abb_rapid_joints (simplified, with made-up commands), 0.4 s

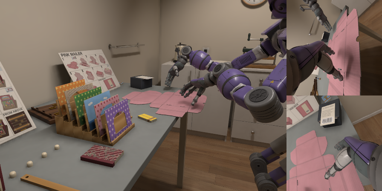R joints 78 12 13 65 30 -99 47, 651 -225 883, -7 81 -58, 69 -38 -61, 96, tips 15 -10 124, 21 104 125, 4 104 126, -12 105 122. L joints 64 39 -57 126 14 -65 6, 504 56 842, 52 18 -83, -53 83 -15, 87, tips 15 3 125, 21 -96 127, 4 -101 126, -12 -101 122. Torso joints 379. Base. Camera 400 1109 1146, 31 -91 -27, -95 -32 0
T_ROB_R: MoveAbsJ [78.2,12.3,12.7,65.2,29.6,-98.7,46.6], v10, fine, tool0;
T_ROB_R: g_MoveTo 96.0;
T_ROB_R: Set_thumb [15.2,-10.2,123.6];
T_ROB_R: Set_index [21.1,103.8,124.9];
T_ROB_R: Set_middle [4.3,104.3,125.5];
T_ROB_R: Set_ring [-12.4,104.7,121.7];
T_ROB_L: MoveAbsJ [64.5,39.3,-57.2,125.9,13.8,-64.8,6.1], v10, fine, tool0;
T_ROB_L: g_MoveTo 87.1;
T_ROB_L: Set_thumb [15.4,3.3,125.5];
T_ROB_L: Set_index [20.8,-96.1,127.0];
T_ROB_L: Set_middle [4.1,-101.4,125.5];
T_ROB_L: Set_ring [-12.3,-101.4,121.6];
Set_torso [379.1];
Set_base [0.0,0.0,0.0];

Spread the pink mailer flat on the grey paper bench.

T_ROB_R: MoveAbsJ [80.0,12.6,16.2,58.7,34.1,-94.8,57.3], v80, fine, tool0;
T_ROB_R: Set_thumb [15.2,-9.8,123.8];
T_ROB_R: Set_index [21.1,103.8,125.2];
T_ROB_R: Set_middle [4.3,104.2,125.5];
T_ROB_R: Set_ring [-12.4,103.7,121.7];
T_ROB_L: MoveAbsJ [63.6,41.3,-63.2,128.9,8.1,-56.0,-2.8], v100, fine, tool0;
T_ROB_L: g_MoveTo 87.4;
T_ROB_L: Set_thumb [15.4,5.4,124.5];
T_ROB_L: Set_index [20.7,-99.1,125.0];
T_ROB_L: Set_middle [4.0,-98.9,125.5];
T_ROB_L: Set_ring [-12.3,-99.3,121.6];
Set_base [0.1,-0.1,0.0];
